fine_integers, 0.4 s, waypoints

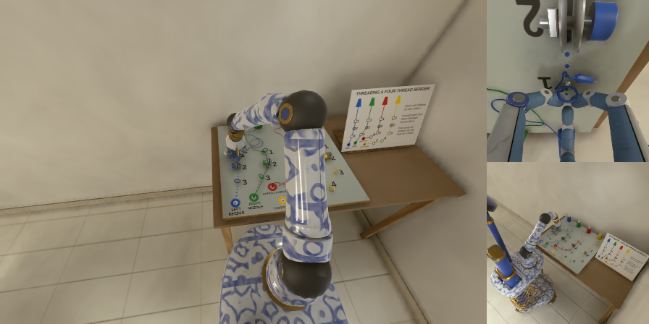R 616 115 798, 32 2 -95, 44 88 17, 11, tips 0 -14 132, 10 7 132, -12 6 132. Base. Head -6 51. Camera 16 142 1456, 62 -7 -78, -11 -99 0
61649,11520,79828,6818,27423,1438,1065,0,-1400,13207,1043,720,13168,-1165,642,13227,0,0,0,-1133,8974

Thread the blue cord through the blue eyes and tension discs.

62140,11798,81674,6992,27648,1258,1298,0,-1505,13210,1263,800,13271,-1265,742,13227,-1,-5,-4,-1115,8973
